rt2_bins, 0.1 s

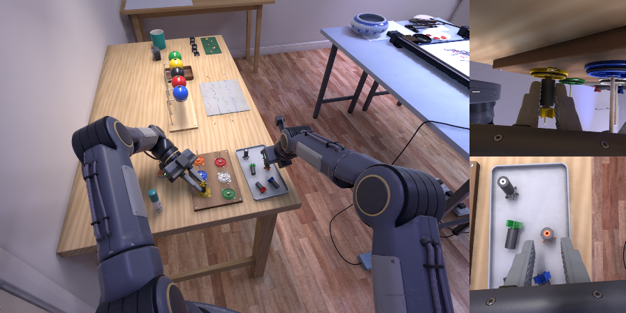R 634 185 74, 35 35 -87, 71 -71 0, 29. L 456 361 39, -14 -86 -48, 99 -16 0, 15. Camera 45 37 722, 62 30 -73, 44 -90 0

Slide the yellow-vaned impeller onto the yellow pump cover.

0 128 128 128 128 128 128 188 128 128 128 128 128 128 186
